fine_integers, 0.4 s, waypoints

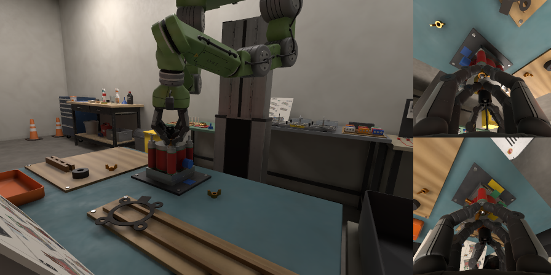R 388 -41 145, 20 18 -96, -63 78 2, 3, tips 18 -10 147, 18 10 147, -18 10 146, -18 -7 146. L 470 41 145, -19 -18 -97, 62 -78 3, 3, tips 19 9 147, 18 -9 147, -18 -7 146, -18 10 147. Base. Camera 889 427 263, -82 -53 -20, -55 84 3
38849,-4062,14546,-9558,27264,1569,349,1814,-979,14681,1842,970,14668,-1842,967,14606,-1842,-684,14564,46982,4093,14474,28430,9886,-3622,258,1858,917,14657,1842,-941,14657,-1842,-737,14566,-1842,965,14693,0,0,0

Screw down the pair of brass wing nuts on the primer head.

38860,-4070,14370,-5449,28655,2131,366,1815,-952,14618,1842,948,14636,-1842,997,14618,-1842,-1635,14930,47055,4206,14308,29281,5363,-3268,402,1816,1070,14618,1842,-956,14666,-1842,-1410,14852,-1842,955,14696,-18,17,1
